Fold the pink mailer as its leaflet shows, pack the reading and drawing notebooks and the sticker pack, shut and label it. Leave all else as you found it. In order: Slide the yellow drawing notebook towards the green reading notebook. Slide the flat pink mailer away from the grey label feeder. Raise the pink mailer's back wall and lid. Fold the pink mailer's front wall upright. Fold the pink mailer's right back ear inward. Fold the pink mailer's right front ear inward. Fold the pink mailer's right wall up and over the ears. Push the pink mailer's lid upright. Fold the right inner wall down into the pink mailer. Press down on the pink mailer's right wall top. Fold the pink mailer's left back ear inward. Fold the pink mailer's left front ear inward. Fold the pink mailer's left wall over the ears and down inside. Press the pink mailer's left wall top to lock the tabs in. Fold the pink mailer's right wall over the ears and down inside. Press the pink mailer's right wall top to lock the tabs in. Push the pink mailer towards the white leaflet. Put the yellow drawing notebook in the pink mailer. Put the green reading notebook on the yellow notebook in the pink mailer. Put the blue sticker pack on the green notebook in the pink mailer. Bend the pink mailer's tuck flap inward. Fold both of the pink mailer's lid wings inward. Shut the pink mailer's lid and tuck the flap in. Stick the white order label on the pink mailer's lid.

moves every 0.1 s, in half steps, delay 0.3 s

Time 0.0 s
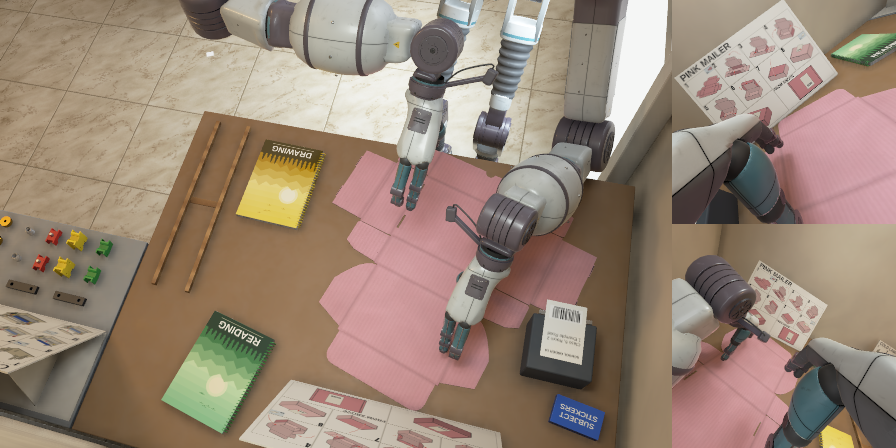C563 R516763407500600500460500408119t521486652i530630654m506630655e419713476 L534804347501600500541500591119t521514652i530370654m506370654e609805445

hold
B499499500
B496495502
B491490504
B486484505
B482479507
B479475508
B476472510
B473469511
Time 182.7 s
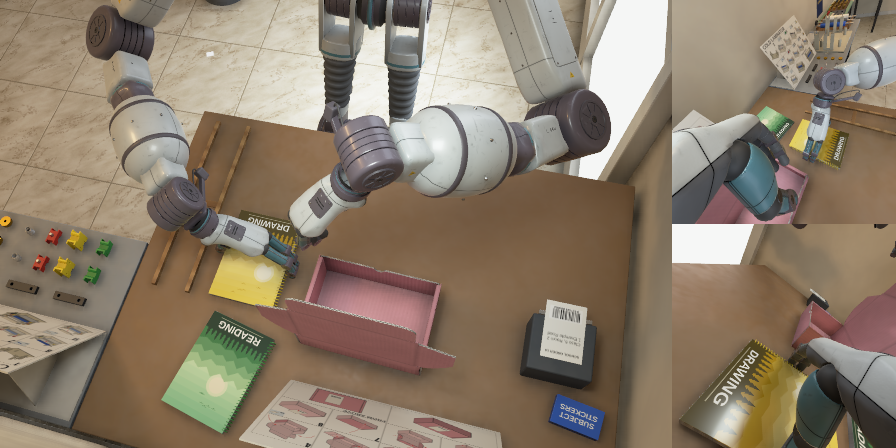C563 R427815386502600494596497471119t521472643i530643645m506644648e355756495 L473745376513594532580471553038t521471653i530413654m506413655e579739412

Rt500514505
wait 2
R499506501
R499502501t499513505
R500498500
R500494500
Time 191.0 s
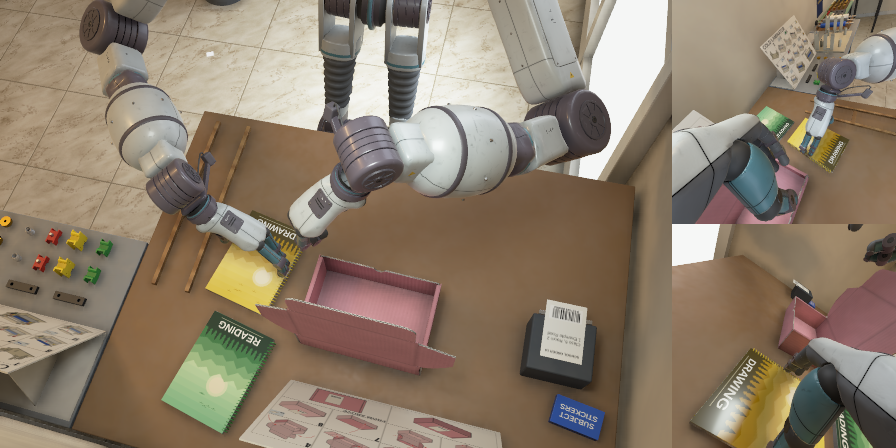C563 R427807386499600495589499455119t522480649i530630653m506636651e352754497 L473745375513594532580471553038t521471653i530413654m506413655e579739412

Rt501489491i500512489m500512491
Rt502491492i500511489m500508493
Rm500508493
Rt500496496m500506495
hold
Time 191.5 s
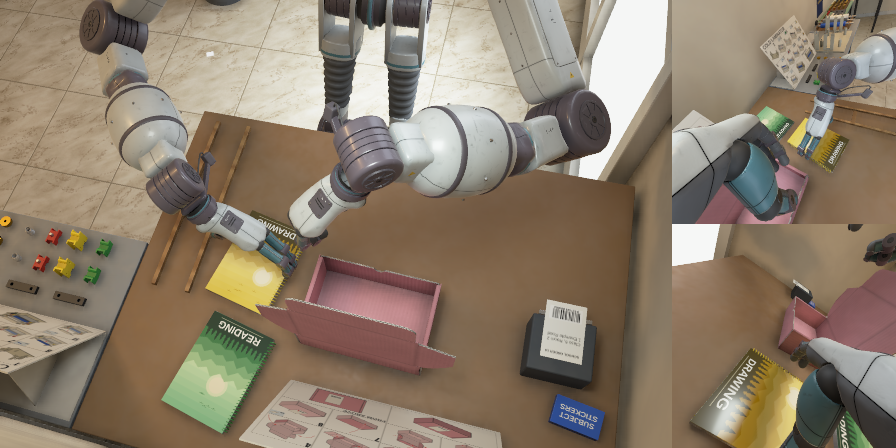C563 R427807386499600495589499455119t521462636i530652638m506651640e352754497 L473745375513594532580471553038t521471653i530413654m506413655e579739412

Rm500502498
Rt500506505i500499502m500498502
R502512493t500509509i500495505m500494505
R505522485500498500500t500512510i500492508m500491509
R505518487t500505505i500490509m500490509
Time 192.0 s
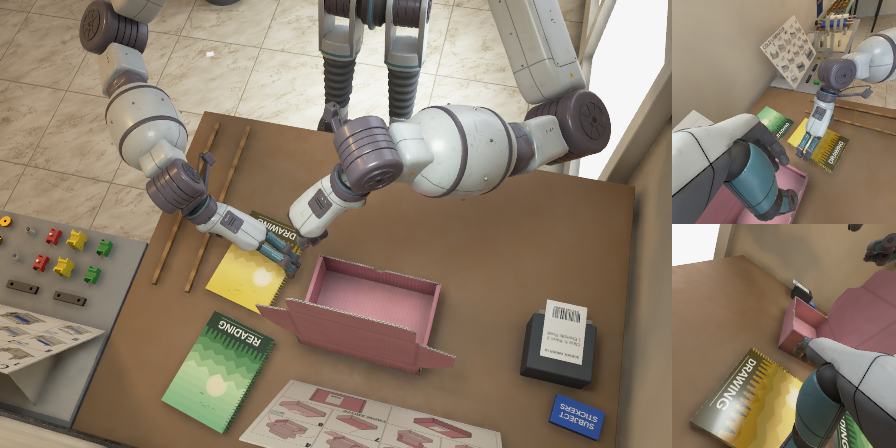C563 R427807386499600495589499455119t521456630i530660630m506660632e352754497 L473745375513594532580471553038t521471653i530413654m506413655e579739412

Rt500503502i500495504m500495504
R500500500i500494504m500496503
Ri500497503
Rt500501501
Rt500502501i500499501
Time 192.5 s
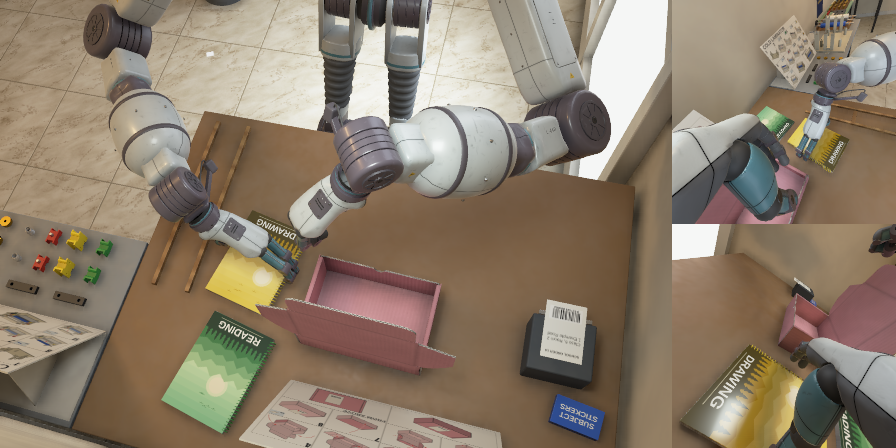C563 R428810384499600495590499456119t521466640i530650640m506649642e354755495 L473745375513594532580471553038t521471653i530413654m506413655e579739412

R500508500t500501500i500498501m500498501
R500516500t500498498i500499500m500499500
R500520500t500499499
R499520499t499500500i500501500m500501500
R500520500
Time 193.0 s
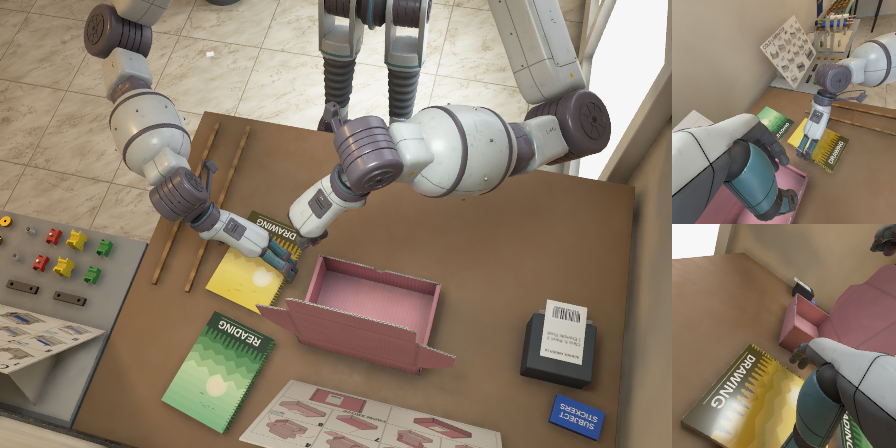C563 R428811384499600495590499456119t522469642i530646643m506647644e354755496 L473745375513594532580471553038t521471653i530413654m506413655e579739412

R500520500
R500512500t501500500
hold
R501504501
Ri500499500m500499500
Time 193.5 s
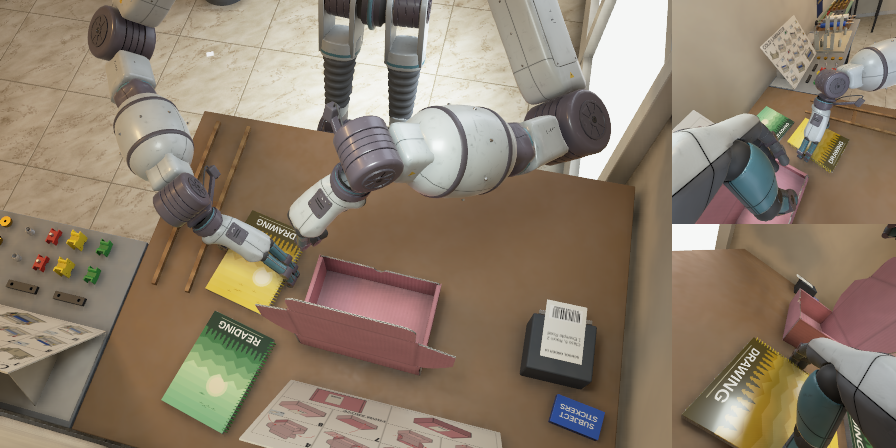C563 R427816384499600495590499456119t521469641i530647643m506648643e355757496 L473745375513594532580471553038t521471653i530413654m506413655e579739412

Rt500501501i500496502m500498501
Rt500505503i500493504m500495504
Ri500499501
Rm500494504
Rt500499499m500493504
R500506500501500501500m500492504
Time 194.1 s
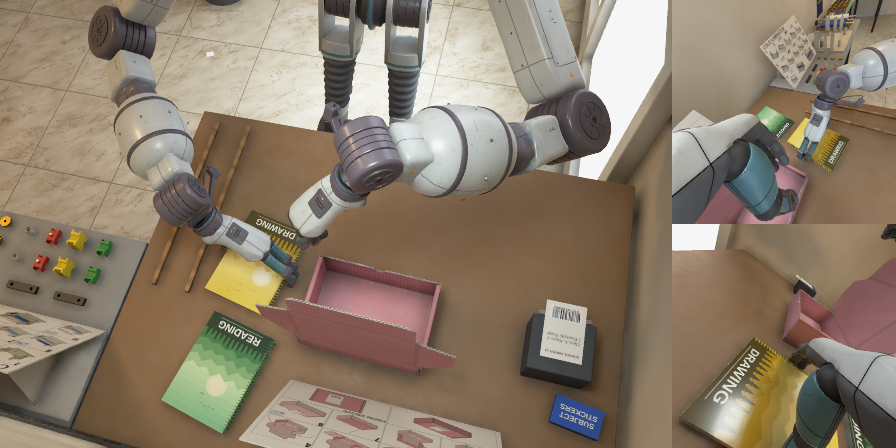C563 R428816384499600495590498456119t521470642i530644645m506647645e355757496 L473745375513594532580471553038t521471653i530413654m506413655e579739412

hold
Rm500491504
hold
Rm500491504
hold
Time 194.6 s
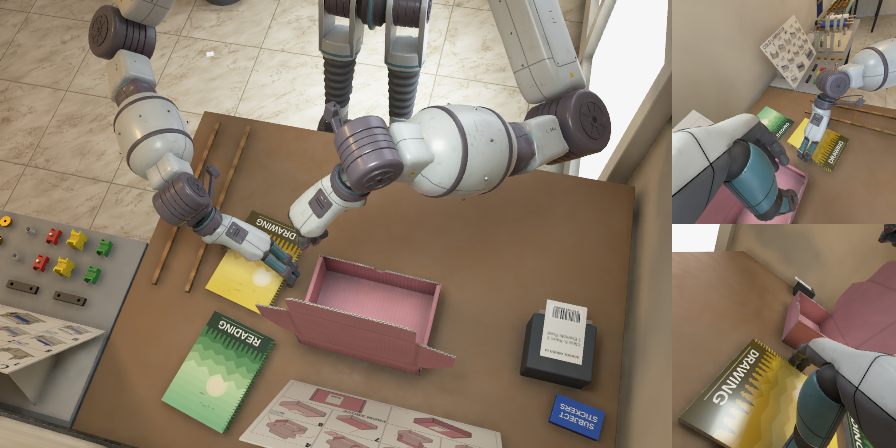C563 R428815384501600494590497456119t521469641i530646644m505645648e355757497 L473745376513594532580471553038t521471653i530413654m506413655e579739412

Rm500491504
Rm500490504
hold
Rm500489504
Rt500502501i500497501m500493501
Rt500506503i500494502m500491501
Rt501511505i500492504m501490502
Rt501511505i500492503m501488503
Ri500493503
Rt500510504i500492503m500487504
Rt499510504
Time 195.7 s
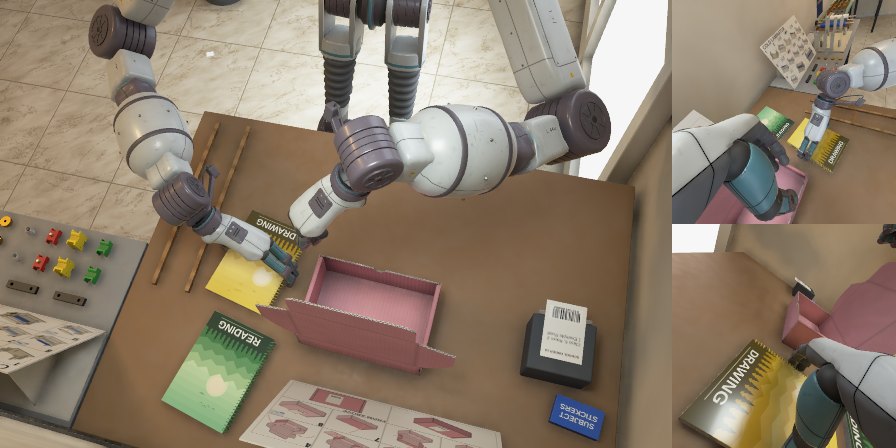C563 R428815384501600493590496456119t521471643i530642645m505644648e355757497 L473745376513594532580471553038t521471653i530413654m506413655e579739412

hold
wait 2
R497502500501500504500
R497492497500500506500
R495486488494500508500t498508502
R495480480488500508500
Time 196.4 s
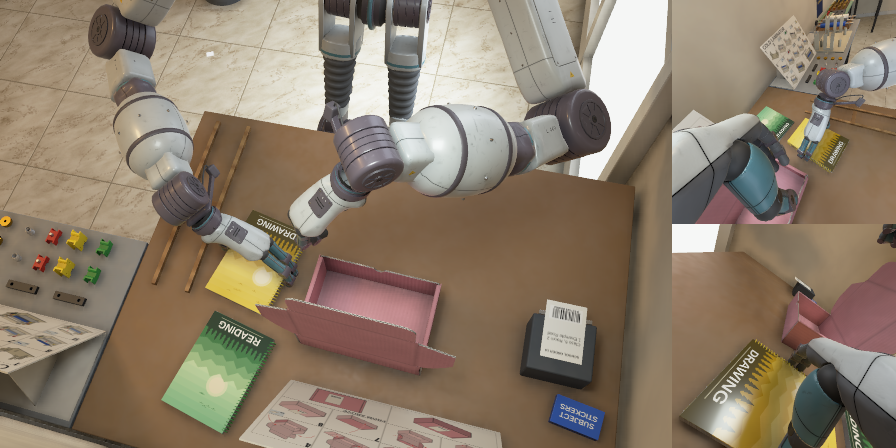C563 R428815384501600494590497456119t522473644i530642645m505643649e355757497 L473745376513594532580471553038t521471653i530413654m506413655e579739412

R493486471490502507500
R489490464494502505500
R486496458
R486498456t497506502m501486503
R488506463500502500500
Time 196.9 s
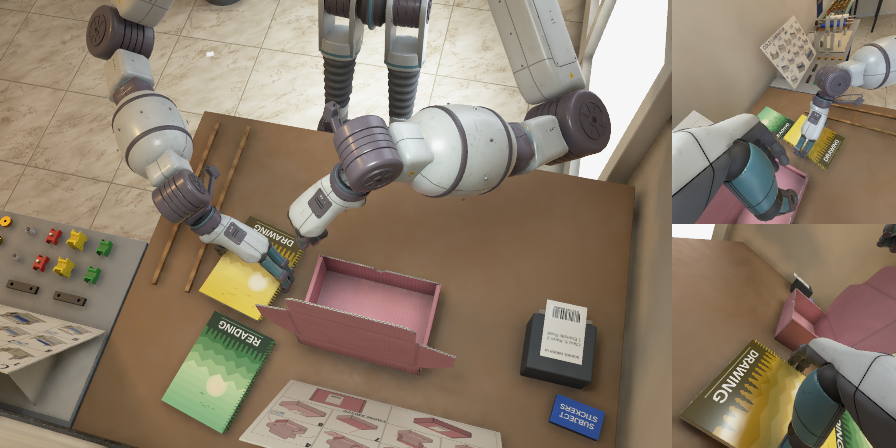C563 R426812379495599487590499456119t522474644i530642645m505643650e355756496 L473745375513594531580472553038t521471653i530413654m506413655e579739412

R490508468
R495508483
hold
hold
hold
